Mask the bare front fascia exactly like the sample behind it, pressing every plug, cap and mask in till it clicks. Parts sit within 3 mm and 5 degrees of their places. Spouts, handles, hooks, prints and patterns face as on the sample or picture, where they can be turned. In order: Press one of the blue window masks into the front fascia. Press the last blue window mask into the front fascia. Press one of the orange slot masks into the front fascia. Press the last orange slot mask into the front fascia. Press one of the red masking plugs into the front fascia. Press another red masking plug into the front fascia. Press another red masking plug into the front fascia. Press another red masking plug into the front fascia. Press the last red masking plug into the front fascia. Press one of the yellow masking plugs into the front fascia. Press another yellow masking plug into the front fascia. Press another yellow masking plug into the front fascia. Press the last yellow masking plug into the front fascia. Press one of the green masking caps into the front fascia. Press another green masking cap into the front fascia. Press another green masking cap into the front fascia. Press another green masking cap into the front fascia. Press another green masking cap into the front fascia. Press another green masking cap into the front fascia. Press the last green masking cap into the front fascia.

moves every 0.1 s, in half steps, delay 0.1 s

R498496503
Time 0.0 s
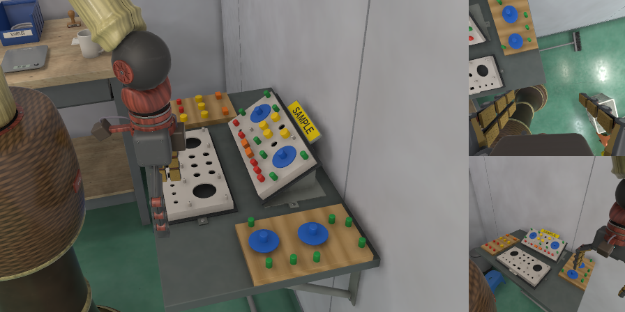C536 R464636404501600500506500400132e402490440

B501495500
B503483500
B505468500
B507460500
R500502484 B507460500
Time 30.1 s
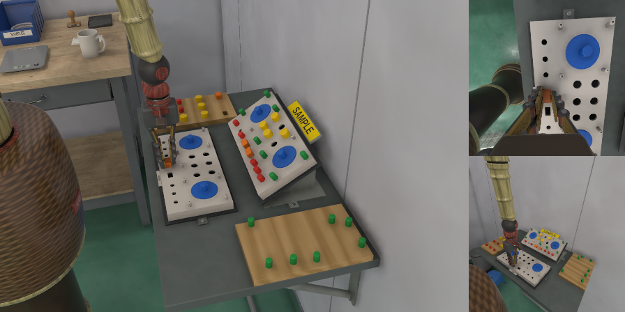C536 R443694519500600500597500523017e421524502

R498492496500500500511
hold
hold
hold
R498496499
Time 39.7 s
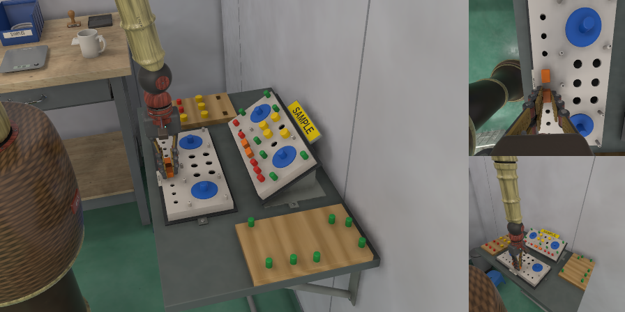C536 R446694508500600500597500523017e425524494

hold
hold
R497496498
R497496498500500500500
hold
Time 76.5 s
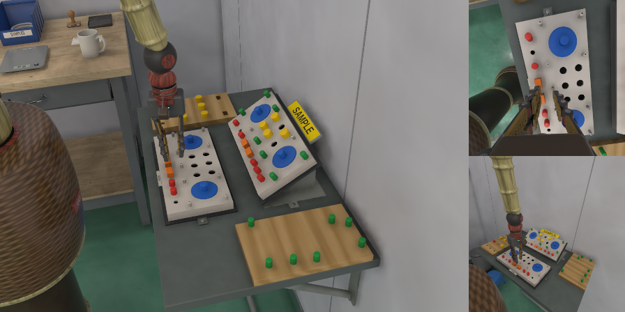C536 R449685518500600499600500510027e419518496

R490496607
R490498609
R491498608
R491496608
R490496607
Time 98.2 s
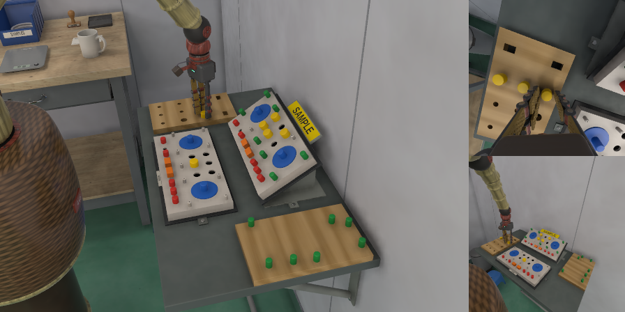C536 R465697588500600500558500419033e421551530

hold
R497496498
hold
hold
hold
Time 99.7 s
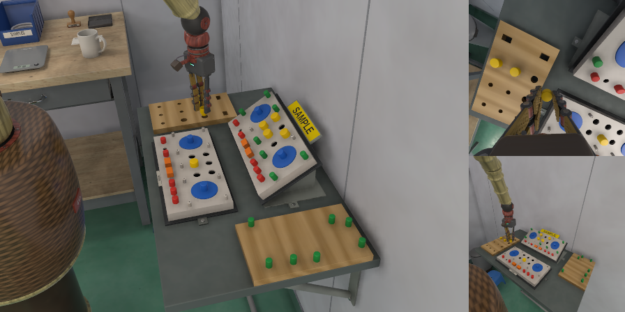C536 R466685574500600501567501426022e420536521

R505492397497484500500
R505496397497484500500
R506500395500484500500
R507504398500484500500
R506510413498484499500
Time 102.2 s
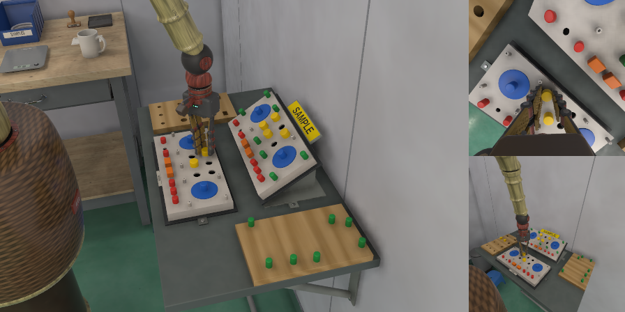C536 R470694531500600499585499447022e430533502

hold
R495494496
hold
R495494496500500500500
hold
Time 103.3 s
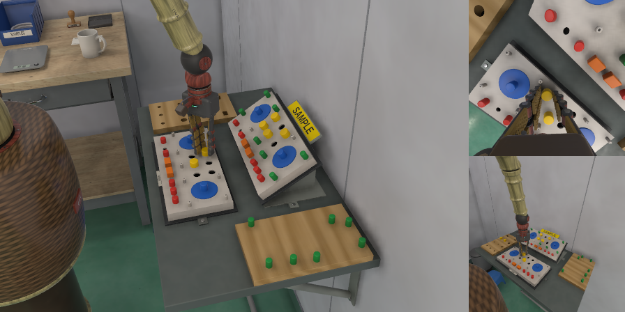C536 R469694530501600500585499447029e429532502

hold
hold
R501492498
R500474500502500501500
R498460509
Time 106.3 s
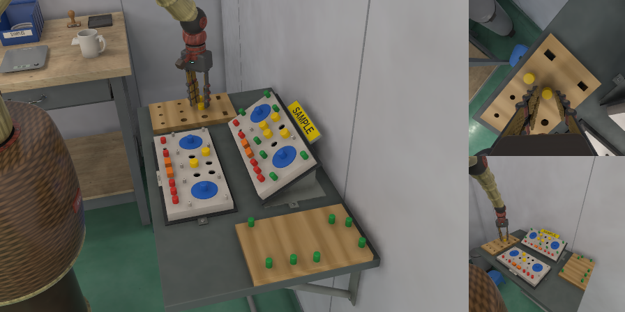C536 R462696601500600500585500447035e417555536

hold
R498498496
R498496496500500500465
hold
hold
hold
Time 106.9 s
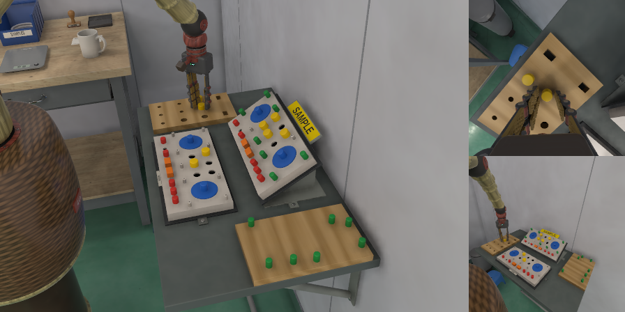C536 R462697601500600500585500447035e417557536

hold
hold
hold
hold
hold
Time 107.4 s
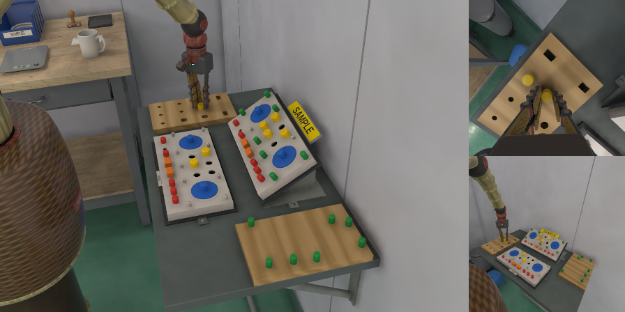C536 R462697601500600500585500447023e417557536

hold
R497492498
R497478498
R498460493
R497450475500502500500
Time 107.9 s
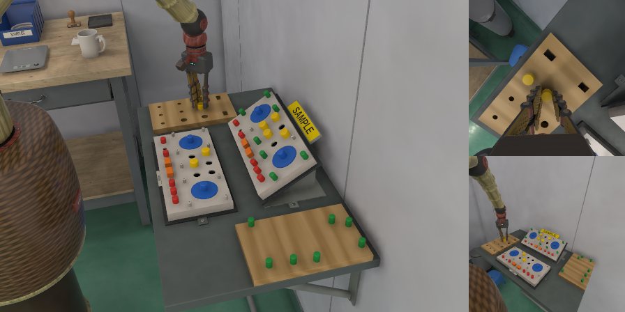C536 R462696601500600500585500447022e417556536

R497448452500504500500
R497454423500504500500
R495462404500504500500
R495474394499506502500
R494484391499506502500
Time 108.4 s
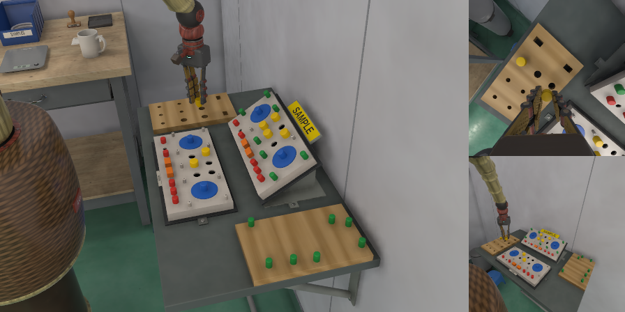C536 R462684586501600501583500445022e417539527

R494492388497504500500
R494496388497504500500
R494496388497504500500
R494498388499504502500
R494502388500506500500
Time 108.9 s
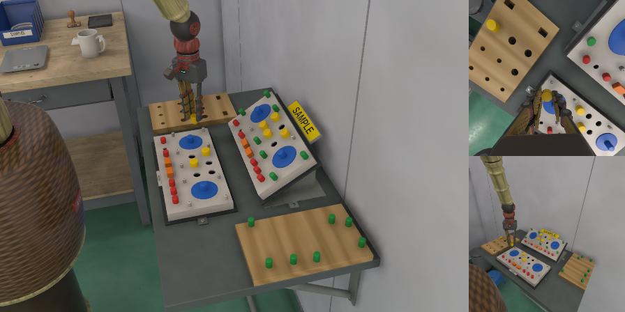C536 R461682557500600501581500441022e419527513

R496506392498506499500
R495514407497504500500
R496520428497504500500
R496524456
R496522479500502500500
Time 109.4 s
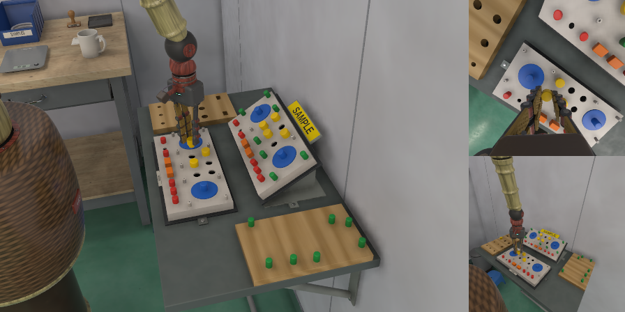C536 R460685532500600501578501438022e423523501

R496512492
R498502496
hold
hold
R498500499
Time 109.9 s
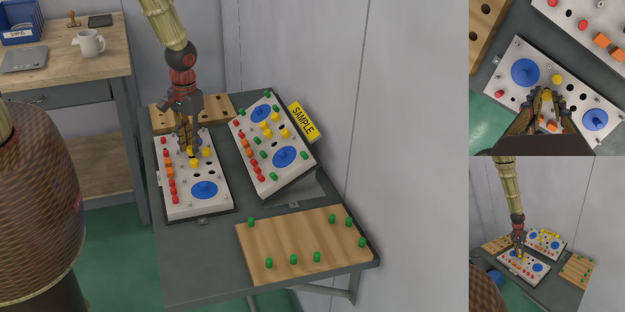C536 R460690528500600500577500437022e424526501

R500504500
R500512500
R498516499
R497526498
R498530499
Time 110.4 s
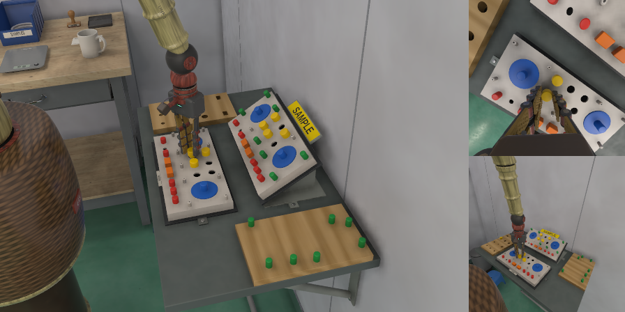C536 R460692528499600500577501437022e425528501

R498528499
R498518499
R498506499
R498496499
R498492499
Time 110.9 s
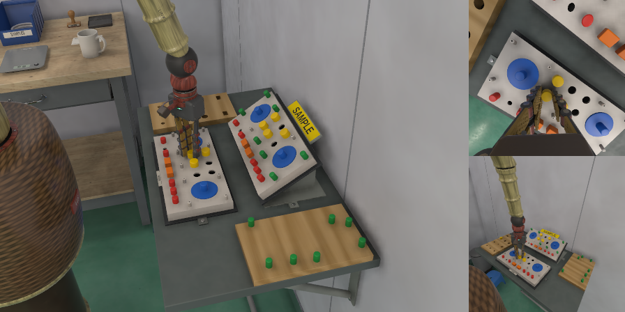C536 R460694528500600500577500437022e426530502

hold
hold
R495494496
hold
hold
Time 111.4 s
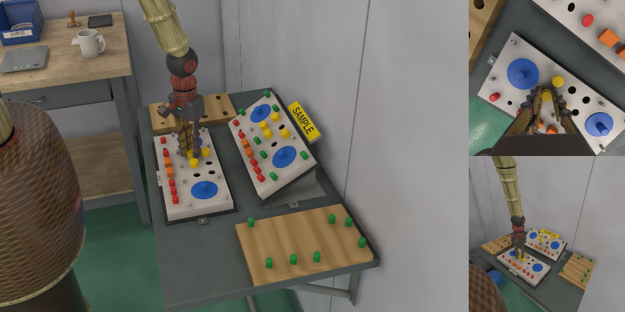C536 R460694528500600500577500437022e426529502

hold
R495494496500500500510
R495494496500500500508
hold
hold
hold
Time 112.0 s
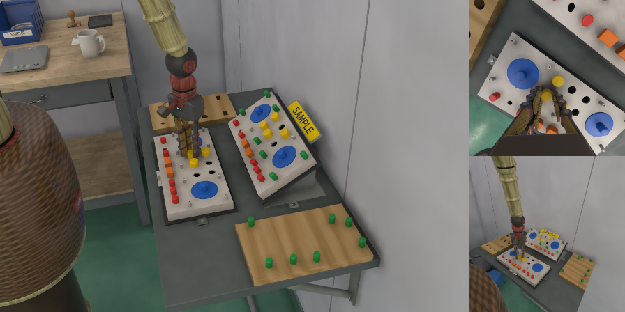C536 R460694528500600500577500437025e426529502

hold
R500492500
R502474501
R501460511500506500500
R500458533500514500500
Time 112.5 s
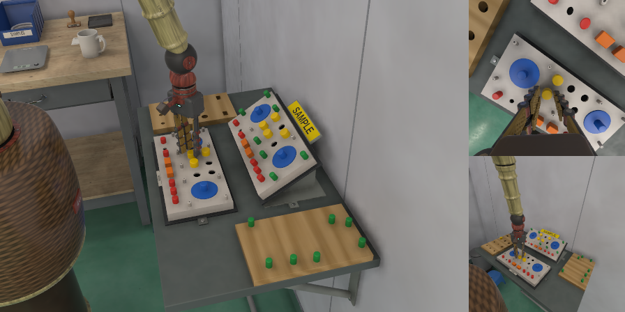C536 R460691529500600500577500436030e425527501

R498466560500522500505
R499476586498524499500
R497488600500524500500
R498494606500524500500
R496496604500524500500
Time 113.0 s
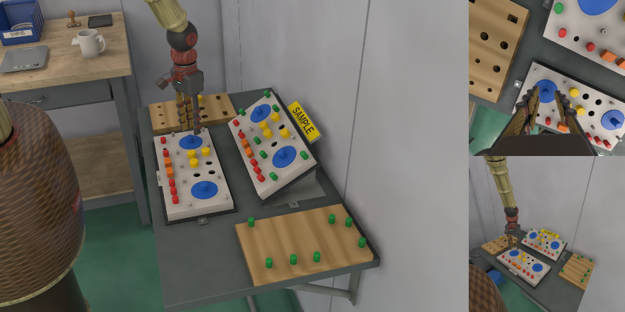C536 R460685549500600500563500422035e420526509

R496496604503524500500
R498494606503524500500
R496494604501524498500
R497496607501524498500
R497498607503524500500
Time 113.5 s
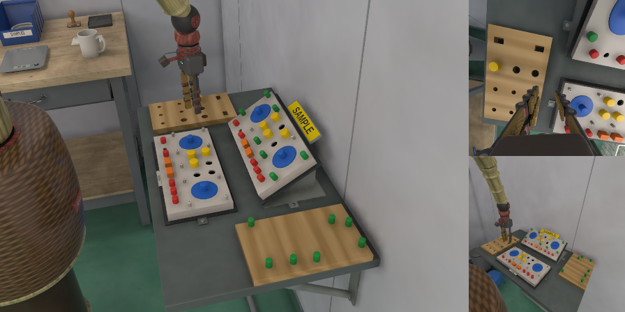C536 R459684579500600499543499410035e416535523

R498498606503524500500
R496502604503524500500
R497508597503524500500
R497516582501524498500
R497522559501524498500
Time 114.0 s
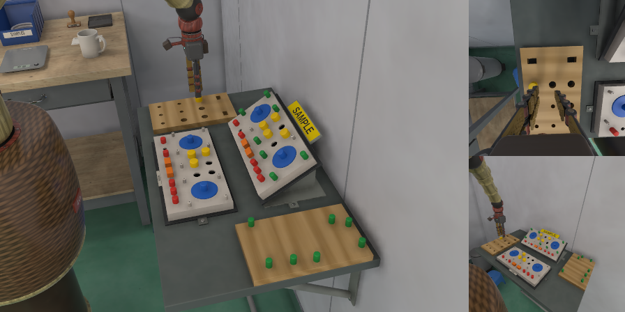C536 R459686607500600499522499402035e414550536

R497522533503518500500
R499516514503512500500
R500506503
hold
hold
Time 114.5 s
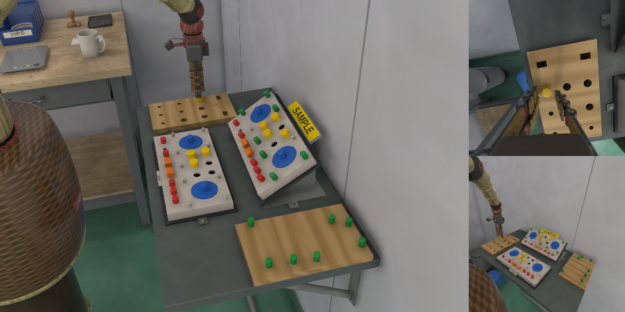C536 R459692614500600499510499400035e414561541

R497496498
hold
R497498498
R497508498
R497522498
R497524498
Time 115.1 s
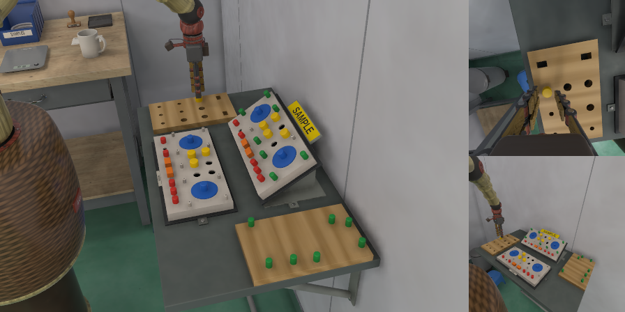C536 R459692615500600500510500400035e414562541

R497514498
R497502498
hold
R498496496
R500496497500500500465
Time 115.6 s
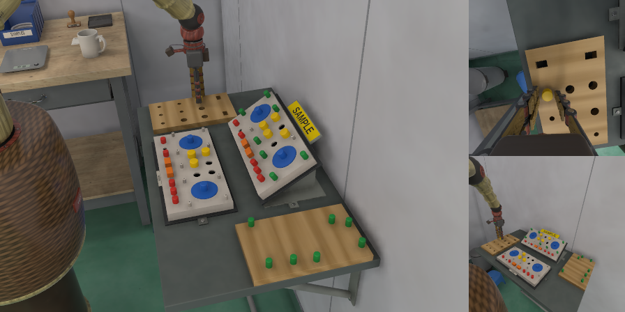C536 R459697615500600500510500400035e414565541

hold
hold
R497494498
hold
hold
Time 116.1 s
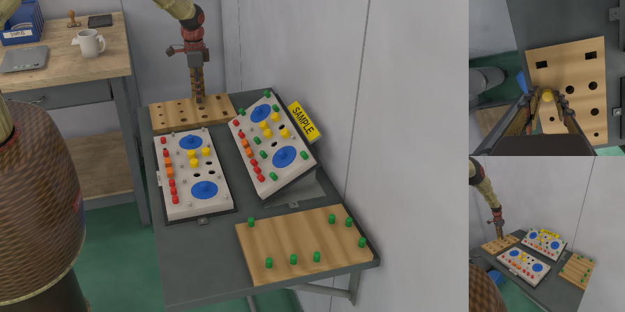C536 R459697615500600500510500400028e414565541

hold
hold
hold
hold
hold
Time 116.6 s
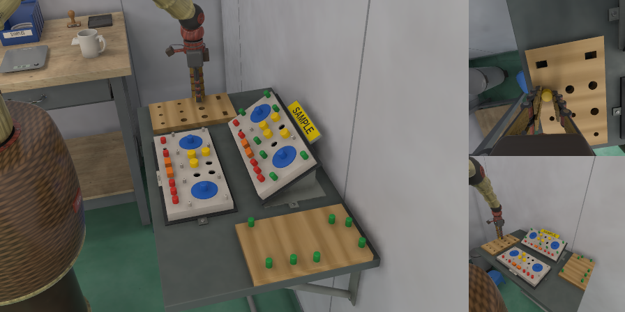C536 R459697615500600500510500400022e414565541

R498482496
R498464493
R502452478
R504452457500502500500
R507458429500504500500
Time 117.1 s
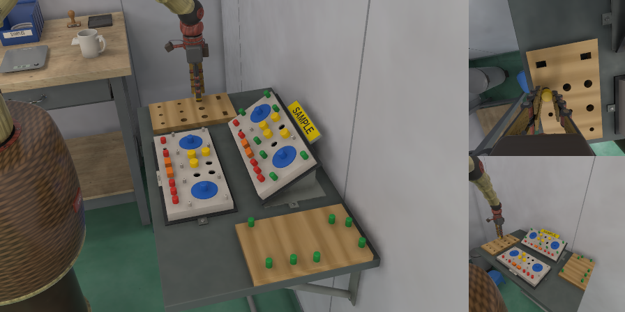C536 R459693614500600500510500400022e414559540

R512464410500504500500
R514476399500504500500
R515486394
R513494393497504500500
R513496393
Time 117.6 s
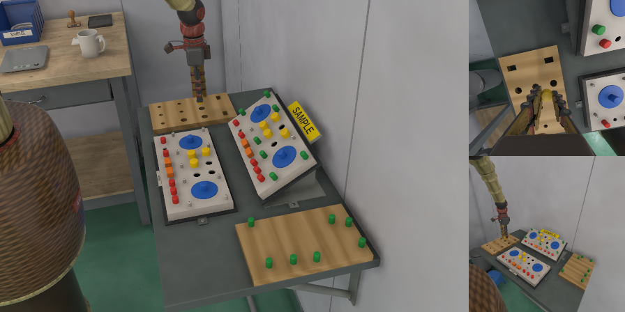C536 R463684590501600501507501400022e417541528

R513496393499502502500
R513496393499504502500
R515496394
R515496394498504499500
R513496393
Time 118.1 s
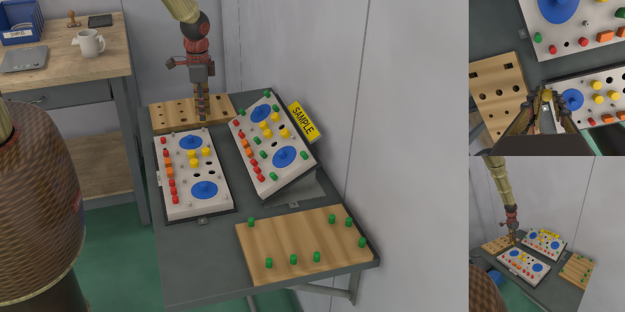C536 R466684564500600501503501400022e422532515

R513496393498502499500
R513496393497504500500
R515496394
R515498394500504500500
R514502396
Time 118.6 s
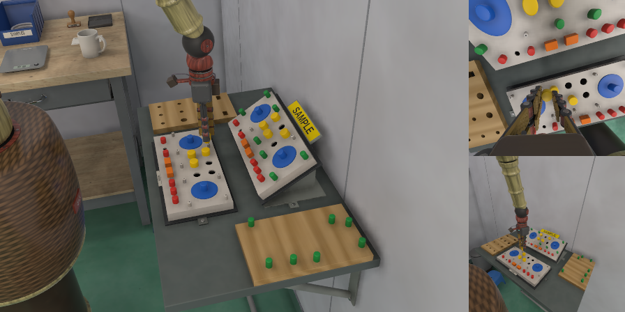C536 R471684533500600500500500400022e427525500

R512508407498504499500
R508514425
R507516449498502499500
R502518468
R500512484
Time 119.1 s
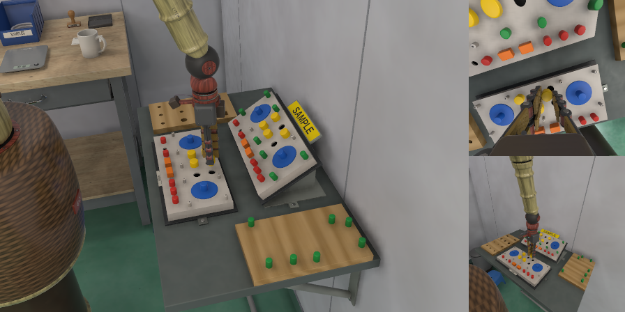C536 R475687512500600501498501400022e432525488

R498502496500502500500
hold
R498496499500500500500
hold
hold
R498500499
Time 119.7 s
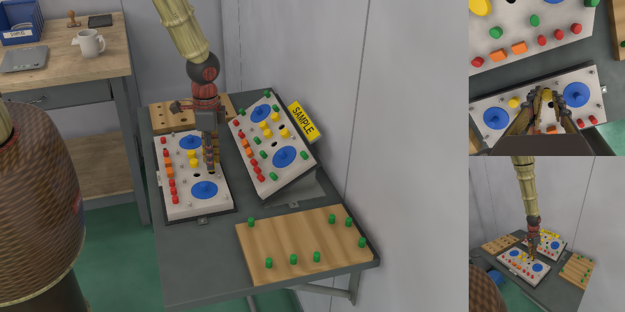C536 R475690509500600500497500400022e433526488

R497504498
R497510498
R498516499
R498522499
R498530499
